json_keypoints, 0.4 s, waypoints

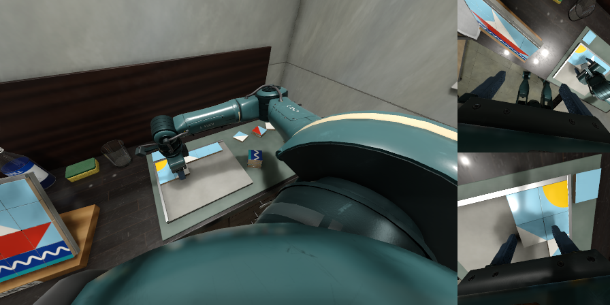R 471 -174 50, 19 -6 -98, 94 -29 20, 72. L 462 122 375, 0 0 -100, 1 -100 0, 110. Base. Head -45 46. Camera 86 -57 500, 49 -49 -72, -70 -71 0
{"right": {"points": [448.1, -166.3, 167.1, 427.8, -160.7, 40.4, 514.0, -187.0, 58.7]}, "left": {"points": [462.7, 121.5, 494.9, 462.7, 56.9, 374.7, 461.7, 186.9, 375.1]}, "base": [0.0, 0.0, 0.000], "head": [-0.779, 0.802]}

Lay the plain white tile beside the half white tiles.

{"right": {"points": [448.7, -319.4, 175.3, 407.7, -300.4, 55.0, 490.5, -340.1, 55.6]}, "left": {"points": [462.9, 121.5, 494.8, 462.8, 56.9, 374.6, 461.8, 186.9, 375.0]}, "base": [-0.3, 0.0, 0.000]}
